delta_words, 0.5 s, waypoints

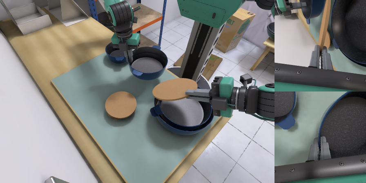R -37 475 556, 12 99 -3, 96 -12 -26, 4. L 174 408 302, -77 45 45, 26 86 -43, 5. Camera 601, 0 79 61, 100 0 0

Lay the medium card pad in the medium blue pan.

R right 14 up 22 near 7 cw 6 close 4 L right 43 up 6 away 4 tipnear 2 ccw 1 tipright 2 close 5
